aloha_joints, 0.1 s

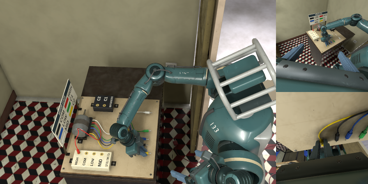R joints 92 6 -111 72 122 -88 -125, 402 -7 16, -48 -6 -88, 10 -100 2, 12. L joints 38 75 47 143 -52 95 27, 225 239 372, 67 -53 -52, -67 -74 -11, 110. Torso joints 447. Base. Camera 278 816 1398, 10 -65 -75, -99 -10 -5
[0.659, 1.306, 0.821, 2.503, -0.912, 1.658, 0.470, 1.00, 1.602, 0.103, -1.929, 1.254, 2.134, -1.539, -2.188, 0.11, 0.447, 0.000, 0.000, 0.000]

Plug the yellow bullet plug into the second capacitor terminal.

[0.659, 1.308, 0.820, 2.502, -0.912, 1.657, 0.469, 1.00, 1.601, 0.104, -1.931, 1.254, 2.133, -1.541, -2.188, 0.00, 0.447, 0.000, 0.000, 0.000]
